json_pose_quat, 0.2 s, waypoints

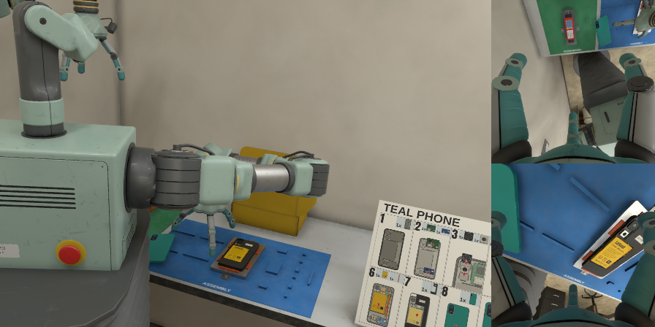R 401 -281 56, 0 0 -100, -34 -94 0, 142, tips 0 -101 135, 86 50 136, -86 50 136. L 466 46 494, 0 0 -100, 0 -100 0, 142, tips 0 82 147, 71 -41 147, -71 -41 147. Base. Camera -669 -278 666, 94 -9 -33, -7 -100 7
{"right": {"position": [0.401, -0.281, 0.056], "rotation": [0.000, -0.985, 0.174, 0.001], "gripper": 0.142, "thumb": [0.000, -0.101, 0.135], "index": [0.086, 0.050, 0.136], "middle": [-0.086, 0.050, 0.136]}, "left": {"position": [0.466, 0.046, 0.494], "rotation": [0.001, -1.000, 0.000, 0.001], "gripper": 0.142, "thumb": [0.000, 0.082, 0.147], "index": [0.071, -0.041, 0.147], "middle": [-0.071, -0.041, 0.147]}, "base": [0.000, 0.000, 0.000]}

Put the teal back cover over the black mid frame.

{"right": {"position": [0.410, -0.201, 0.057], "rotation": [-0.002, -0.993, 0.122, -0.001], "thumb": [0.000, -0.103, 0.132], "index": [0.089, 0.052, 0.132], "middle": [-0.089, 0.052, 0.132]}}
